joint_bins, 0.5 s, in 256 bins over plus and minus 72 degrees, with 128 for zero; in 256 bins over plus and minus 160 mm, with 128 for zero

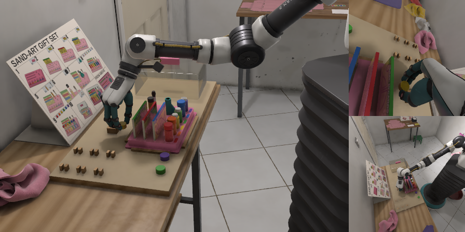R joints 31 28 66 50 -73 -47, 554 -395 903, 0 0 -100, 83 56 0, 20, tips 15 29 124, 24 63 126, 6 63 125, -10 41 57, -22 41 52. Torso joints 452. Base. Camera 664 750 1541, -20 -85 -48, -97 26 -5

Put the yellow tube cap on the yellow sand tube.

112 130 164 105 128 184 12 128 130 127 128 127 127 128 126 127 127 130 127 128 128 128 128 128 128 128
